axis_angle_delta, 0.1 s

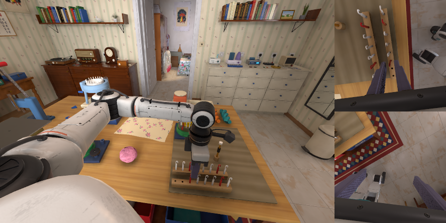R 433 -250 384, 0 0 -100, 0 -100 0, 128. L 425 218 111, 0 0 -100, -77 -64 0, 22. Base. Head 46 32. Camera 133 64 572, 59 61 -52, 72 -70 0

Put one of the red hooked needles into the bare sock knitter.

right position: 0.0 0.0 0.0
left position: -0.1 -0.1 -1.7; rotation: -0.55 -0.41 0.72 0.1
base: 0.0 0.0 0.0
head: -0.1 0.1
